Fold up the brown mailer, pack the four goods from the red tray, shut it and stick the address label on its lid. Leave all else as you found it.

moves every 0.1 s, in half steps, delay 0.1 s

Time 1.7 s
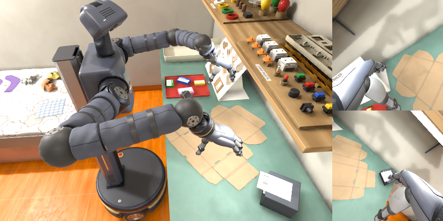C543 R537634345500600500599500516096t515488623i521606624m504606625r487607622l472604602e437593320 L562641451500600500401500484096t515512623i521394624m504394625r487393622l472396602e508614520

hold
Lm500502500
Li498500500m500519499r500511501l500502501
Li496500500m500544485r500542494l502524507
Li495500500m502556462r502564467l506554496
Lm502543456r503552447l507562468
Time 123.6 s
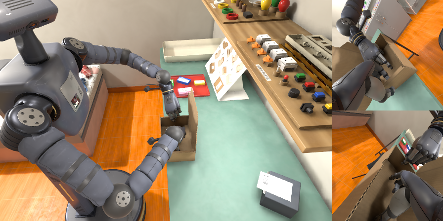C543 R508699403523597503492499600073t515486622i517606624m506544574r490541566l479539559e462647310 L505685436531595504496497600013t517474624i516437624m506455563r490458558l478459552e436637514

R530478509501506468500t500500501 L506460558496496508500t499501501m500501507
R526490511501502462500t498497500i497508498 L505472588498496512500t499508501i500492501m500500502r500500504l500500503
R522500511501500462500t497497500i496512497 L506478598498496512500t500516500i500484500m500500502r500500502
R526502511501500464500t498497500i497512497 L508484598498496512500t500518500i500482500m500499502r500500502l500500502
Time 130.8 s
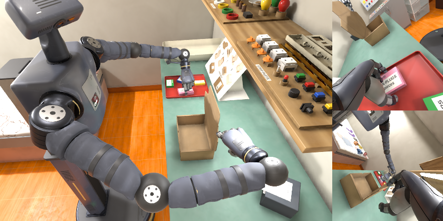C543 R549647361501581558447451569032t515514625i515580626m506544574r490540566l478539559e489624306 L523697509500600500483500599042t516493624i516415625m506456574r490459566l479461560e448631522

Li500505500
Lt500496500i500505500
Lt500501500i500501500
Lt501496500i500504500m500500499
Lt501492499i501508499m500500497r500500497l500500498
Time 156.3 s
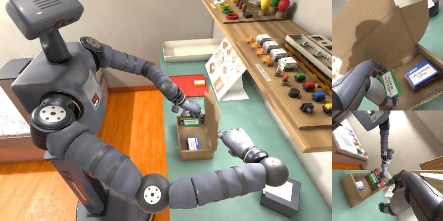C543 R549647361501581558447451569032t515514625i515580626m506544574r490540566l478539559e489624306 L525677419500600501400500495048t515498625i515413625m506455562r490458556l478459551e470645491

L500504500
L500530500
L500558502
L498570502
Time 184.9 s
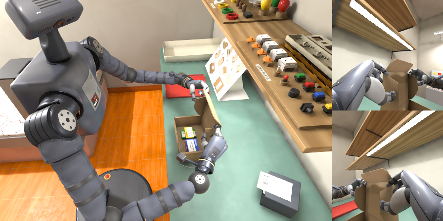C543 R540656384503531595570431520025t515519624i515576625m506544570r490541562l479540556e452662300 L537656437511531405429569514030t514484624i516420625m506456572r490459564l479461558e440661502

R500500494518514493500t500492500i500506500m500500504r500500502l500500502e464542545 L498500506484486491500t500505500i499497500m500500502e475538459
R498498494520516493500t500492500i500506500r500500502 L498500508484484489500t501506501r500500502l500500501
R498498494520518489500t501491500i500506500r500500502 L498500506482482487500t501509501i500493500r500500501
R498496492521518483500t501491500i500506500m500500501l500500501e463542571 L496496506481480481500t501509500i500493499e473546425
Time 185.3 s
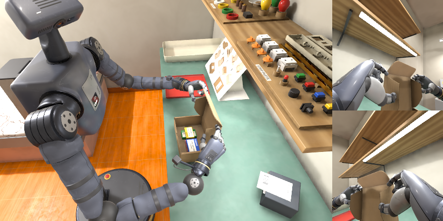C543 R540655383514518597568426504035t514512624i515582625m506544574r490541565l478540558e445669308 L537655438523519404433574499036t515488624i515418626m506456574r490460566l479461559e435667495

R498496492517514481500t501491500i500506500e475534571 L496494506485482477500t501509500i500490500
R498494496509506482500t501491500i500506500 L496492502495490480500t500508499i500495500
R502490502497498484500t500491500i500506500r500499501 L500490496505498486500t500510499i500494500
R506490508490492490500t500491500i500506500l501499501 L504490492514502492500t499508499
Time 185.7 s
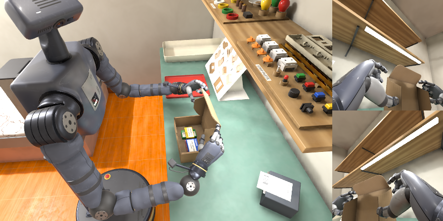C543 R540653381523506597557418492049t516502624i515589625m506543574r490541566l478540559e440676320 L537653439534508406445583487051t516499624i515409625m506456574r490460566l479461559e431674483

R506490510484490495500t499493500i500505500 L506490490520506497500t499507499i500497500
R502492512478486495500 L506492488524508501500
R502494508478488497500i500501500 L499492486522506501500t500501500
R504494502482492501500t499500500 L489494484514500503500t500499501
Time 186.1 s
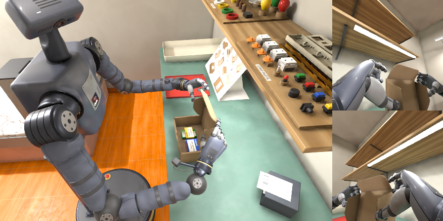C543 R540652383515519597553416508060t515494624i515595625m506543574r490540567l479539560e446672315 L538652437530522407446584502061t515507623i515405625m506456574r490460566l479461559e434671488

R502496500486490501500t499502500 L483496483508502502500t500497501
R496498502488482494500t499504500 L485500485508514498500t501496501
R492502506490476490500t500505500 L490502488510522494500t502495501
R490502508490474490500t500505500 L494502490512526494500t502495501
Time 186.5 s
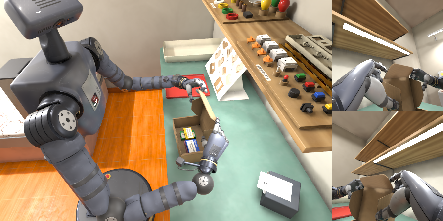C543 R540652384505529596549416523060t514494624i515595625m506543574r490540567l479539560e452668310 L534652434524529407447584513059t513505624i515405625m506456574r490460566l479461559e434669492

R488502510490474490500t501505500 L492502490512526494500t503495501
R488502510490474490500 L490502488512526492500
R486502508490478488500t501504500 L488502488512522490500
R482502507489484484500 L484502489514518488500t502496500
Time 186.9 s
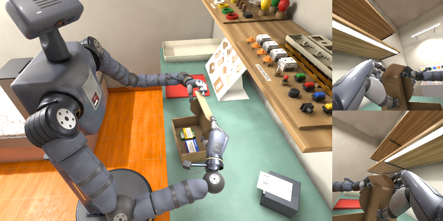C543 R537653385490537592537415538056t514498624i515596625m506543574r490540567l479539560e460663310 L532653432508537407457585530056t515502624i515405625m506456574r490460566l479461559e442665494

R478502507487486482500t501502501e514486488 L480502489515514485500
R476502509487486482500 L480500491515512485500
R476502511487488482500i500498500 L480502487515512485500
R476506513485490481500i500499500 L477506485517510483500m500500502
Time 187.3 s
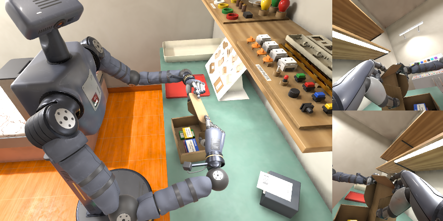C543 R533653386486545588523415547055t515499624i515595625m506543573r490540567l479539560e463660308 L528653431504545411468585542055t516501624i515405625m506457573r490460566l479461559e445663496

R475506515483492481500 L477508483519508483500t499497501
R473508515483494481500i500501500m500501503 L477508483519506483500
R472510513485494479500 L477508483517506483500m499499504
R474512511485494479500m500501504 L477512483517504483500t499496500m499499505
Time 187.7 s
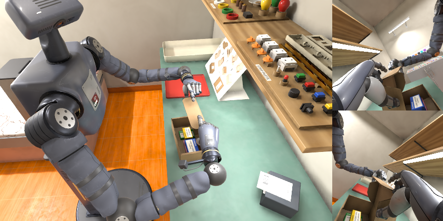C543 R528654387490558581506419558055t515498624i515595625m506543572r490540567l479539560e463659306 L523654429506558419482581556056t516502625i515405625m507457571r490460566l479461559e445661498

R474514511485496479500t501503500m499501505 L477514483517504481500t499496500
R474514511487496478500m499502505 L477516485517504481500m500499506
R476516507489496480500 L478518487515504481500
R478520503493496480500t502503501m500500499r500501501 L478522487511504480500m500498505
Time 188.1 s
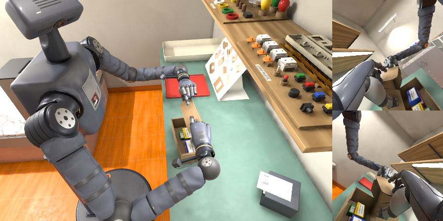C543 R522657388498567575491426566056t514499624i515595625m506544576r490540565l479539560e461658302 L518657428513567427495574567054t514500624i515405625m506457573r490460566l479461559e442660501

R478524503495496478500 L480526487507504480500
R478526503497496478500 L482528489507504480500e480506505
R480524501497496478500e482504491 L482526493507506480500t502499501
R482524501497496480500t501502500m500500499 L482526495507504482500
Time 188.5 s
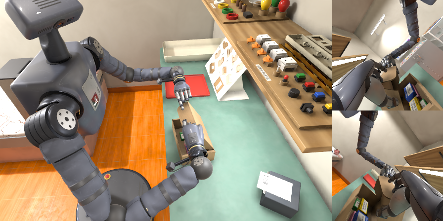C543 R518662388507569572477431569055t516499625i515595625m506544575r490541566l479539560e457660301 L514661426522569431509569571054t514500624i515405625m506455576r490460566l479461559e438661503

R484522501497496482500 L484528495507504482500t502501500
R486522501497496480500 L486528495507504482500t500502500m500500502
R488518500493498482500 L490522494509502486500m500501501
R490508498488502490500t499502500 L492514496516496493500
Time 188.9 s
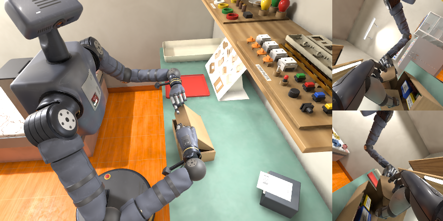C543 R514667388516569570465437570055t516499624i515595625m506544574r490541566l479539560e453661299 L510666425529569434521563575055t515500625i515405625m506455576r490460566l479461559e434662503

R492500496482506493500 L494506498520492497500m501501501
R494498496482508495500 L492502500520492497500m501501500
R498488496484514499500t499504500i500498500 L494502500514494497500
R506470494490524506500t499508501i500493501m501500498r500500498l500501498
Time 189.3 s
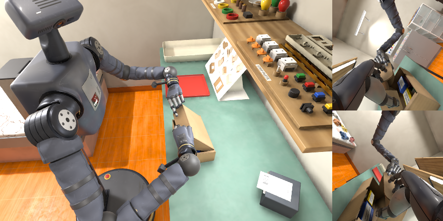C543 R513667387522576562465447577055t516499624i515595625m506544574r490541566l479539560e452658295 L509667426534576444519553583055t515501625i515405625m507456576r490460566l479461559e432660507

R512460492496530512500t499512501i500489501m501500497r500500497l501500497 Lm500501500
R510462494499534514500t499508501i500493501m500500497l501500497
R504468496499534514500t499497499i500503499m500500502r500500502l500500501
R500474498499534514500r500500502l500500502 Lm499500500
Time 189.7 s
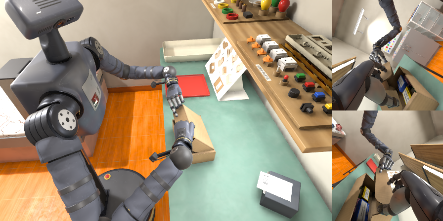C543 R515659385529581551490450586041t515509625i515585626m506544571r490540563l479539557e451654290 L508667426535577446519550584055t515501625i515405625m507457575r490460566l479461559e432659508

R498478500499534514500
R496478502499534514500r500500501l500500501
R496478502499532514500
R496482504499532514500
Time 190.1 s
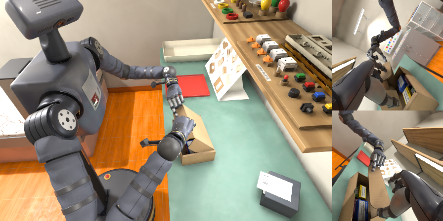C543 R514654385532585542517452586051t515502624i515592625m506544575r490540566l479539559e450651286 L508667426535577446518550584055t515501625i515405625m506457574r490460566l479461559e432659508

R498486508499534514500
R497488514499536514500 Lm500499500
R497492520497534514500
R495498524497534514500
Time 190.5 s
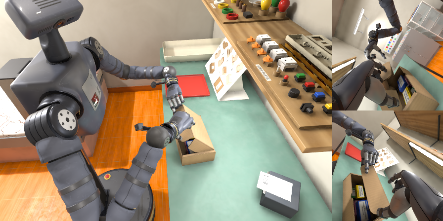C543 R513652387533589532543456579051t515501624i515592625m506544575r490540566l479539560e451655290 L508667426535577446518550584055t515501625i515405625m506457574r490460566l479461559e432659508

R495502528499534514500
R495504532498534512500
R495506534496534512500 Li500501500
R495506534497534514500
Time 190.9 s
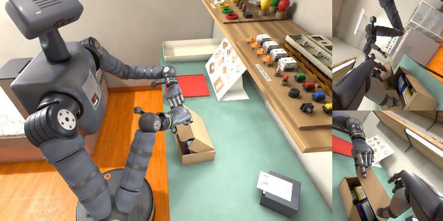C543 R512652393530593523566463566051t515501624i515592625m506544575r490540566l479539560e455662304 L509667426535577446518550584056t515501625i515405625m506456574r490460566l479461559e432659508

R495506534497534514500
R493506532497534514500
R495506526498526510500
R498502512498512504500 Lm501501501
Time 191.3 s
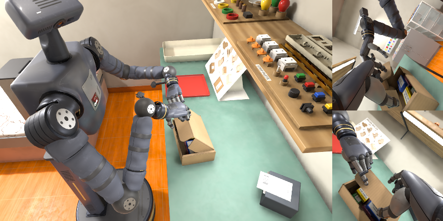C543 R511654399525596514582471549051t515501624i515592625m506544575r490540566l479539560e461667322 L509667426535577446518551584056t515501625i515405625m506456574r490460566l479461559e432659508

hold
R500500498500500500500 Li500502501
hold
R508504500496498506500
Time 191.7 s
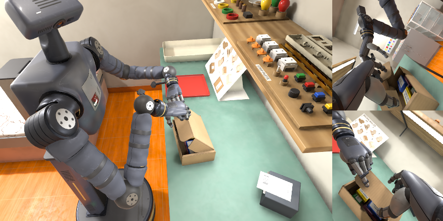C543 R510654400524596512585473545051t515501624i515592625m506544575r490540566l479539560e462668326 L508667426535577446518550584055t515501625i515405626m507457574r490460566l479461559e432659508

R520510499491496518500
R528514497487494524500 Lm499499500
R532514495485494527500
R532514495483494529500 Li500502500
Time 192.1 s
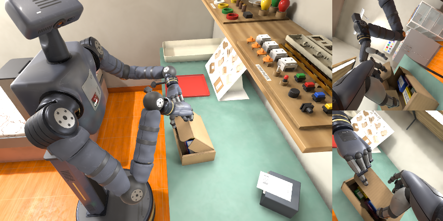C543 R514656400511599505586488549051t515501624i515592625m506544575r490540566l479539560e466665328 L508667426535577446518551584055t515501625i515405626m506457574r490460566l479461559e432659508

R530514497483494529500e545466514
R524516497487494524500e540466503
R516520499491496518500e528474497 Li500502500
R504522500e508492492 L500500500502500500500m500500501
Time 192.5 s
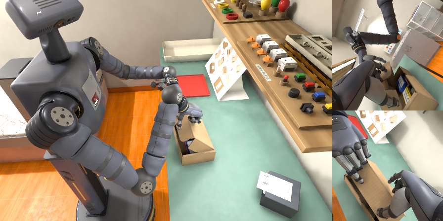C543 R519660399491599494584511553051t515501624i515592625m506544575r490540566l479539560e476658331 L509667426535577446518551584055t515501625i515405625m506456574r490460566l479461559e432659508

R494520498502500494500e485510481
R488520494507502486500 L504488510504498504500t500503499i500498500
R486518495509500486500 L511464532512494508500
R486520497509500486500 L529456533518490509500t500497500i500501500
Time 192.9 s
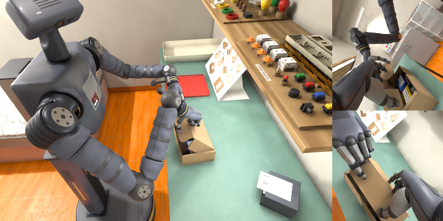C543 R518664398495600497585506553052t515501624i515592625m506544575r490540566l479539560e474659327 L509665428534579449516548586057t515502625i515404625m506456575r490460566l479461559e433658508

R488522496509500486500t500501501 L554468512522488513500t500497501i500504501m500500499
R490518496508500488500 L572486489523488515500t500493501i500508501m500500498r500500498l500500499
L583494477524486513500t500499500i500501500m500500499r499500500l500500501
Ri501499501 L585500475524486513500t500496500i500503500m500500499r500500499l500500499
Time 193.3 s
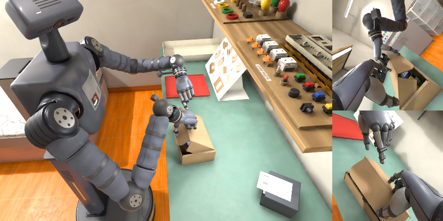C543 R516667398505600502585495553052t515501625i515592625m506544575r490540566l479539560e467664322 L521660430530589466504535594051t515499625i515409626m506456574r490460565l479461559e446651509

L585502475524488513500t500493500i500506500m500500497r500499498l500500498
Rt500502500 L575512471522488511500t500501500i500499500m500500501r500500501l501500500
Rt500503500i500496500m500500499 L561526466520488509500t500497500i500503500m500500501r500500501
Rt500507500i500492500m500500497r500500498l500500498 L547546460518490509500t500504499i500496499m500500502l500500502
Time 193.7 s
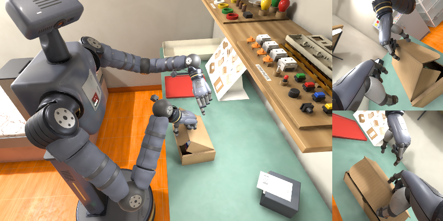C543 R516667398505600502585495553052t515501625i515592626m506544575r490540566l479539560e466664322 L538662425523596485493517598047t515495625i515411626m506456573r490460565l479461558e465645498

Rr500500497 L534562457516490509500m500500501r500500501
Rt500507500m500500497l501500497 L528570455514490507500
Rt500507500i500492500m500500497r500500497 L526570453514492507500i500498500
Rt500506500i500493500m500500497r500500497l501501497 L519554463512494506500
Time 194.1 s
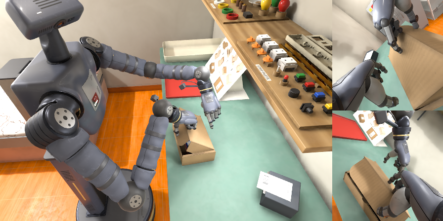C543 R516667398505600502585495553048t515504624i515590625m506544571r490540563l479539557e466664322 L546676416516599498485504599050t515498624i515409625m506456574r490460566l478461560e473644486

Rt500503500i501495500m500500497 L509526482
Rt500501500i501496500r499501498
Rt499500500i500497500r499501500
Ri500498500m500500501l500500501
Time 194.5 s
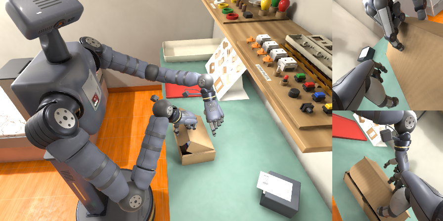C543 R516667398505600502585495553048t516504624i515590625m506544568r490541561l479540555e466664322 L548681413514599502483500599051t515498624i515408625m506456574r490460566l478461560e476644480

Rt499500500m500500502r500500502l500500502
Rm500499503
Rr500499502 L500500500
Rt499500500m500500502l500499501
Ri500498500m500500502r500500501l500499501
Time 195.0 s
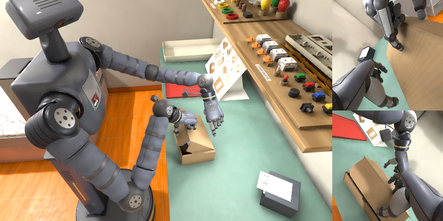C543 R516667398505600502585495553048t515503624i515590625m506543571r490540563l479540557e466664322 L548681413514599502483500599051t515498624i515408625m506456574r490460566l478461560e476644480

Rr500500501
Rr500500501l501500501
L500502500
R506502500500500502500r500500501 L496512500
R510504500 L492524498
R508504500t499500500m500500501 L490530498
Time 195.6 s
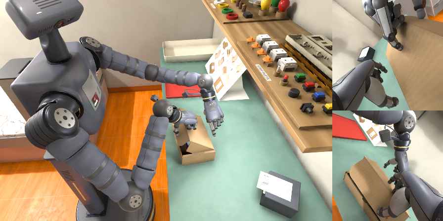C543 R516668398504600502585495553049t515502624i515590625m506543572r490540564l479539558e467664322 L548682413514599502483500599051t515498624i515408625m506456574r490460566l478461560e476645480

R506504500 L492528500
R506510500502500498500 L496516500
R508516500504500494500 L498506500500500502500
R510520500504500492500i501500501 L500500498
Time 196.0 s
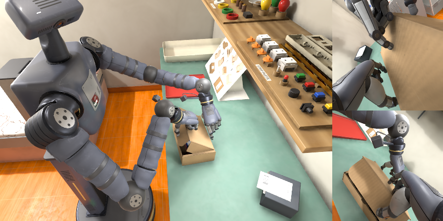C543 R518668398504600503585495553050t516501624i515589625m506543573r490540565l479539558e466664322 L546687413514599502483500598051t515498624i515408625m506456574r490460566l478461560e474647480

R512520500504500492500
R512518500504498492500
R510516500504498492500
R506510500504500496500
